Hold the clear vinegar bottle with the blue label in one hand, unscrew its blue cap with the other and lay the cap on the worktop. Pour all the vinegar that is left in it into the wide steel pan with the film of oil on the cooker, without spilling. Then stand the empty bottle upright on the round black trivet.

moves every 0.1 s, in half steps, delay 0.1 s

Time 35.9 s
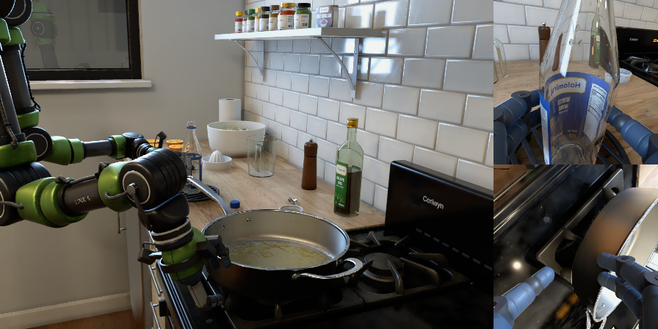C515 R491593425540571558502436577046t500468645i512531646m488531646e396563449 L459590607598519493493500400056t500536644i512464646m488463646e346565568

hold
hold
hold
hold
hold
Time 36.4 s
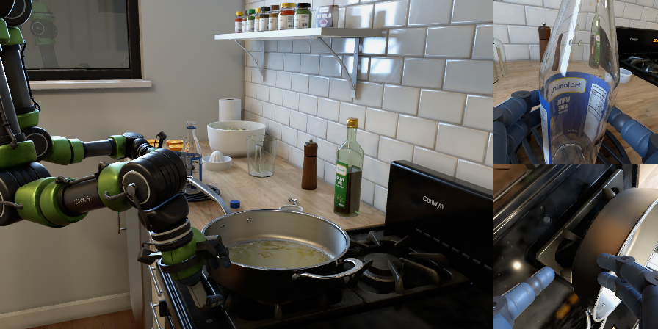C515 R491593425540571558502436577046t500468645i512531646m488531646e396563449 L459590607598519493493500400056t500536644i512464646m488463646e346564568

R492492490 L496500500500498500500t500478495i500517497m500518497
R483486479 L492500500500496500500t500495500i500504500m500504500
R472474461 L492500500500496500500t500501500i500499500m500499500
R460466448 L490500500500496500500t500502500i500498500m500498500
R455458436 L488500499t500503500i500497500m500497500
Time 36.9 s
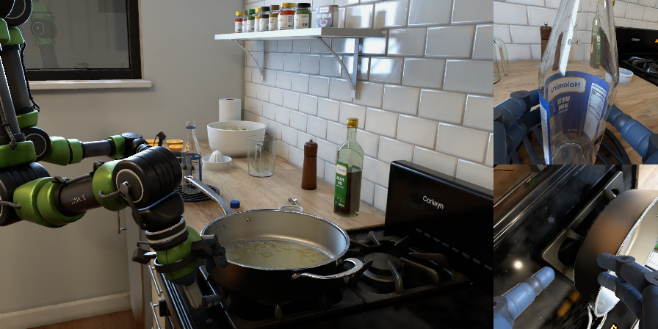C515 R488591421540571558502436577046t500468645i512531646m488531646e396563447 L458590607598519495495500400060t500538645i512462647m488461647e345565566

R453458436 L482498499t500505500i500496500m500496500
R460466446 L464494502t500512500i500490500m500490500
R472476463 L442488505t500510501m500492500
R485486481 L416482506m500495500
L404474508t500502500
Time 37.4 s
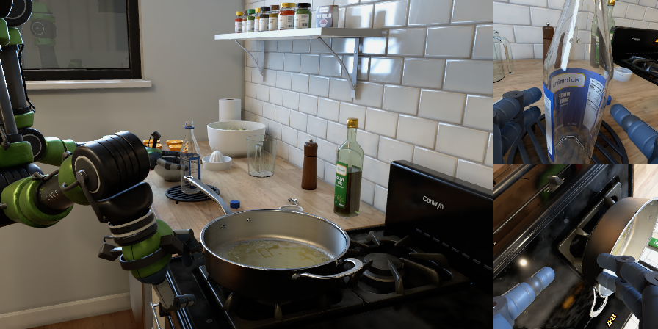C515 R480584409540571558502436576046t500468645i512531646m488531646e397562443 L451589607598520496495500400081t500550645i512452647m488452647e340565562

L410472506
L428474505
L456482502
hold
hold
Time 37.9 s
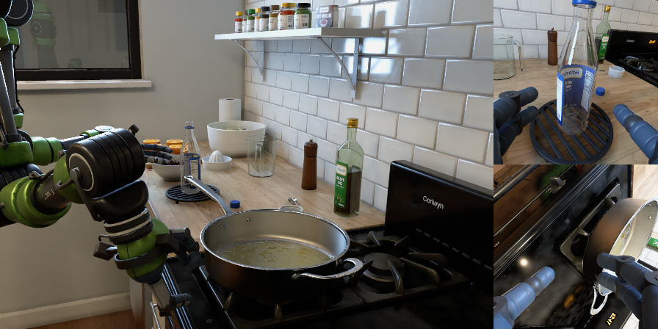C515 R479583408540571558502436577046t500468645i512531646m488531646e397562443 L435584608598520496496500400082t500550645i512451646m488451647e337564555

hold
R496498500
hold
hold
hold
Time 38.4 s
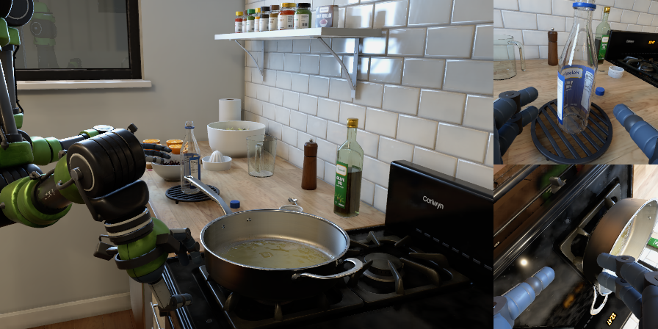C515 R479583408540571558502436577046t500468645i512531646m488531646e397562443 L435584608598520496495500400082t500550645i512451646m488451647e336564555

R498500500 L498500500
hold
hold
hold
R496498500
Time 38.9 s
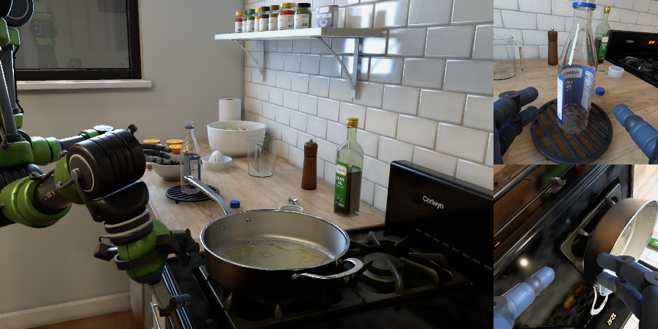C515 R479583408540571558502436577046t500468645i512531646m488531646e397562443 L435584608598520496495500400082t500550645i512451646m488451647e336564555

hold
hold
hold
hold
hold
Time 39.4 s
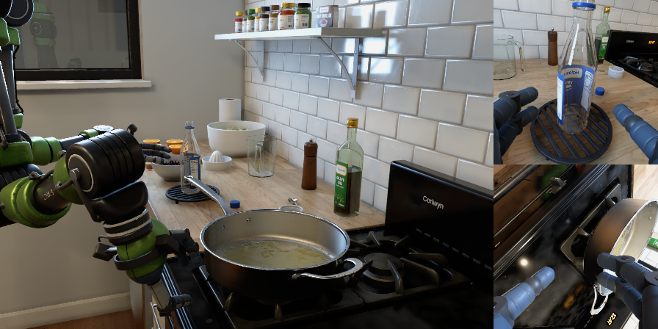C515 R479583408540571558502436577046t500468645i512531646m488531646e397562443 L435584608598520496495500400082t500550645i512451646m488451647e336564555

R498498500
hold
hold
hold
hold
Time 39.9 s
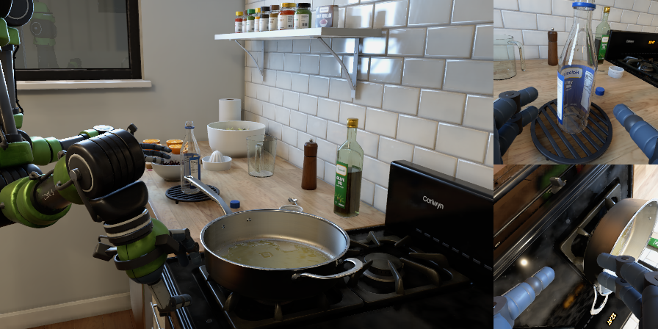C515 R479583408540571558502436577046t500468645i512531646m488531646e397562443 L435584608598520496495500400082t500550645i512451646m488451647e336564555

hold
hold
hold
hold
hold
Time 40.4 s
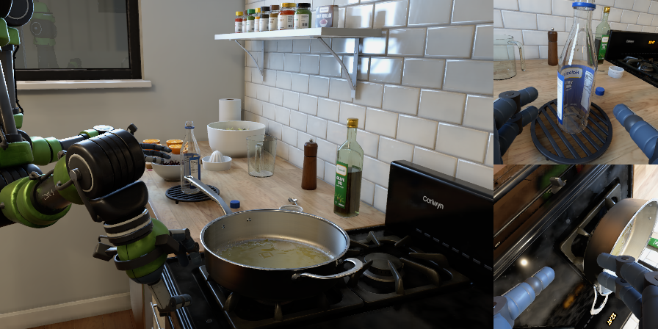C515 R479583408540571558502436577046t500468645i512531646m488531646e397562443 L435584608598520496495500400082t500550645i512451646m488451647e336564555

hold
hold
hold
hold
hold
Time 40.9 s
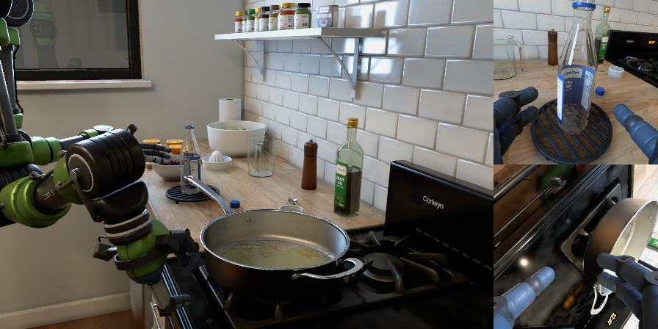C515 R479583408540571558502436577046t500468645i512531646m488531646e397562443 L435584608598520496495500400082t500550645i512451646m488451647e336564555

hold
hold
hold
hold
hold
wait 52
done
